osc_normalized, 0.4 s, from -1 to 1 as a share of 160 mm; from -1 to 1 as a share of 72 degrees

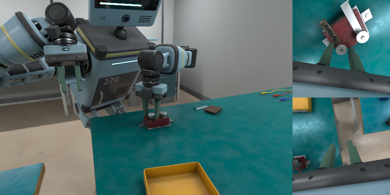R 409 -369 209, 38 -16 -91, -38 -92 0, 30. L 473 -107 56, 0 0 -100, 95 30 0, 36. Base. Camera 913 -550 348, -68 65 -34, 69 72 -2

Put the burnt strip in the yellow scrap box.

[0.000, 0.000, 0.000, 0.000, 0.000, 0.000, 0.46, 0.000, 0.000, 0.000, 0.000, 0.000, -0.001, 0.69, 0.000, 0.000, 0.000]
